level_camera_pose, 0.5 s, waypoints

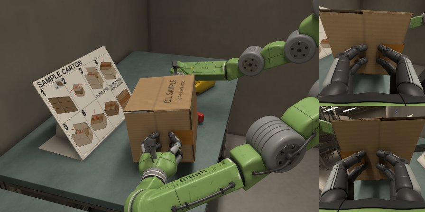R 49 490 984, -15 -2 -99, -98 14 15, 22, tips 18 -20 147, 18 18 147, -18 18 147, -18 -18 147. L 9 493 710, 15 1 99, 98 -14 -15, 22, tips 18 20 147, 18 -18 147, -18 -17 146, -18 18 146. Base. Camera 651, 0 47 88, 100 1 0
R512622496485498401402514515022t500500500i500500500m500500500r500500500 L502623428515501599598486485022t500500500i500500500m500500500r500500500 B500500500

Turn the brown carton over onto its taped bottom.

R512625495485500401407467515023t499498501 L502625429515500599593533486020t500498500i500499500m500497501r500507503
